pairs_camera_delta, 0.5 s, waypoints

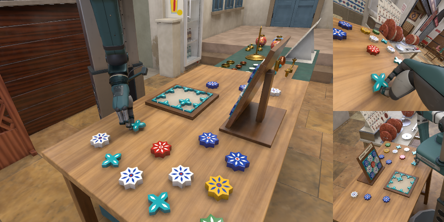R -122 45 686, 22 87 45, -10 48 -87, 6, tips 15 32 124, 15 60 125, 7 44 69. Base. Camera 392, -4 -87 -49

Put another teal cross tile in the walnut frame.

position x=+22 y=-55 z=+5 rotation rx=-0.3 ry=-8.0 rz=-1.8 grip=-6 thumb thumb_x=+1 thumb_y=+4 thumb_z=-1 index index_x=+1 index_y=-4 index_z=-1 middle middle_x=+0 middle_y=+0 middle_z=+0 | base forward=+0 left=+0 turn_left=+0.0
